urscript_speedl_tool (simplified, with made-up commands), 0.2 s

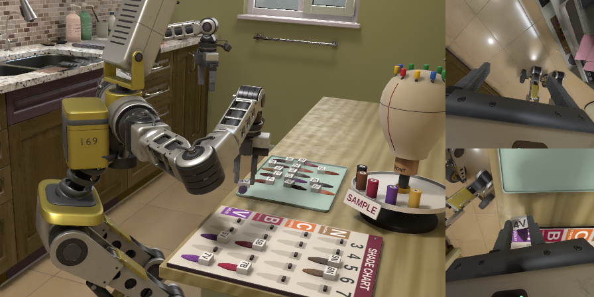R 81 495 1295, 0 100 1, 99 1 -14, 29. L -40 388 1954, 0 100 0, 35 0 -94, 110. Base. Camera 568, 2 31 95, 100 -5 0

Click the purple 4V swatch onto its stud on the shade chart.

right: speedl(in_tool([-0.170, -0.002, 0.000, -0.02, 0.01, 1.72]), a=5)
right: rq_move(255)
left: speedl(in_tool([0.000, 0.000, 0.000, 0.00, 0.00, 0.00]), a=5)
left: rq_move(0)
set_base([0.000, 0.000, 0.00])
